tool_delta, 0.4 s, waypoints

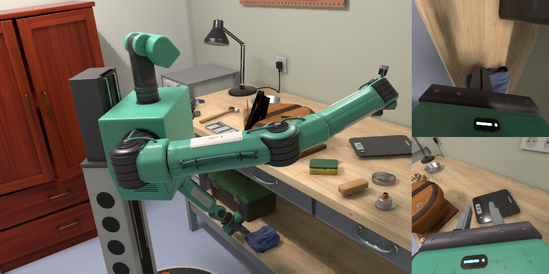R 511 502 1354, 21 50 84, 97 0 -24, 40. L 72 1269 1795, 66 74 15, 72 -67 16, 3. Camera 1536, -4 38 93, 99 11 0

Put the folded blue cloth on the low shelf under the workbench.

R500500500 L497494486500500500501
